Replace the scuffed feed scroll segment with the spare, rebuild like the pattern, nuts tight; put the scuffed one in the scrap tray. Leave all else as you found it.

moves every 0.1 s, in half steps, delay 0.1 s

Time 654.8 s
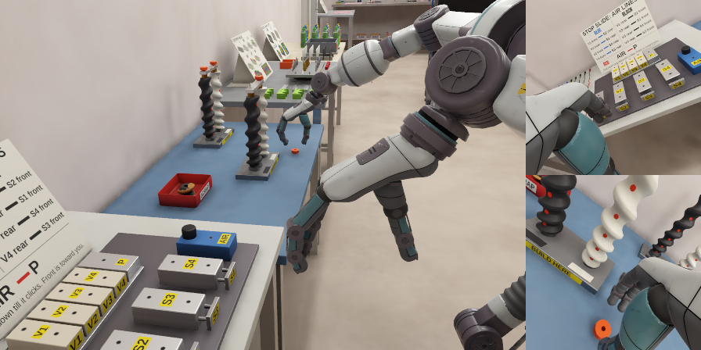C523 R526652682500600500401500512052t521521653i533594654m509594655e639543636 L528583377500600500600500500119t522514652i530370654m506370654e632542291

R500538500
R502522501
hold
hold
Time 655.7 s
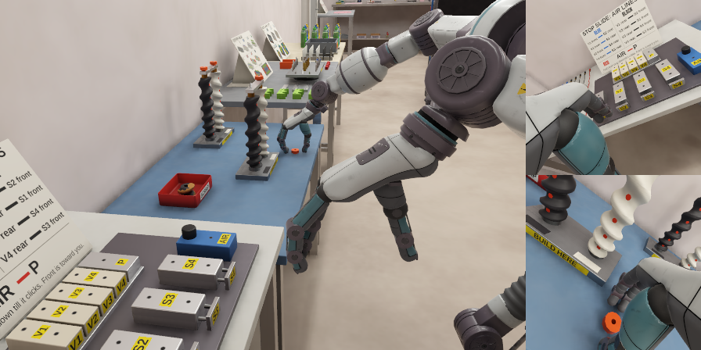C523 R526658683500600500401500512051t521522653i533594654m509594655e637546635 L528583377500600500600500500119t522514652i530370654m506370654e632542291

Rt500505500m500495500
Rt500504500i500496500m500496500
Rt500504500i500496500m500496500
Rt500504500m500495500
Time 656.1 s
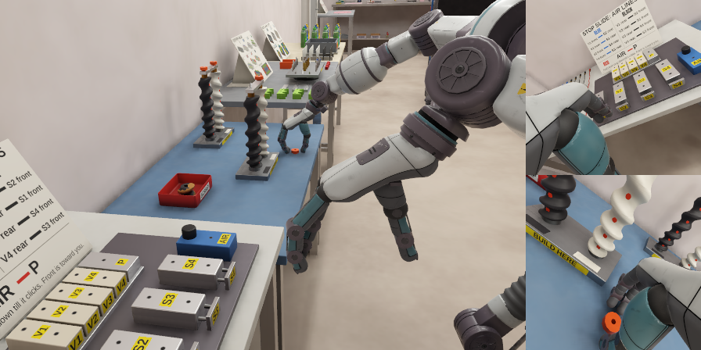C523 R526658683500600500401500512039t522528653i533589654m509587654e636546635 L528583377500600500600500500119t522514652i530370654m506370654e632542291

Rt500504500i500496500m500495500
Rt500504500i500496500m500495500
Rt500504500m500495500
Rt500504500i500496500m500495500
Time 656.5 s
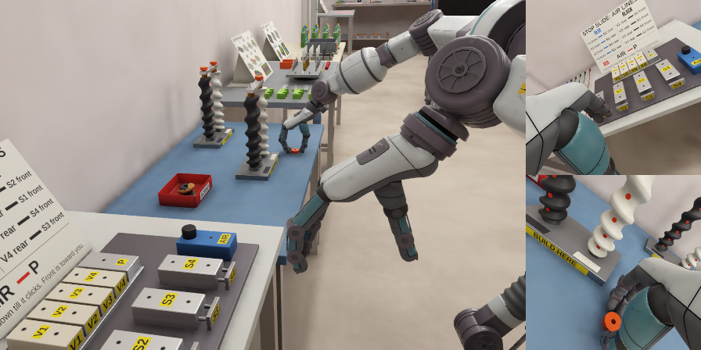C523 R526658683500600500401500512031t522532653i533584654m509582654e636546635 L528583377500600500600500500119t522514652i530370654m506370654e632542291

Rt500504500m500495500
Rt499500500i500496500m500499500
Ri500496501m500501500
R499500497
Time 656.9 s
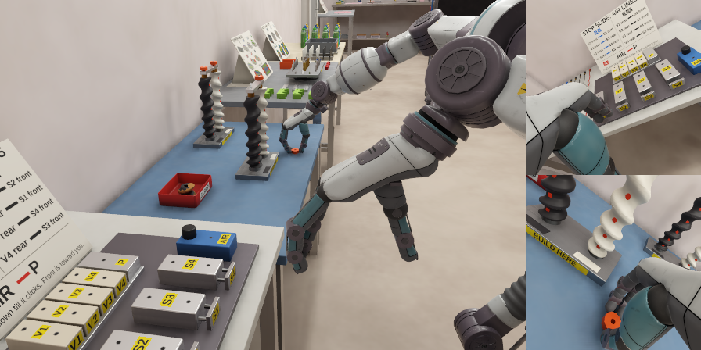C523 R526658683500600500401500512026t521533654i533580655m509579655e636546635 L528583377500600500600500500119t522514652i530370654m506370654e632542291

Ri500495500
R500500500t501506499i500498499m500497499
Rt501511497i500497498m500495498
Rt501512497
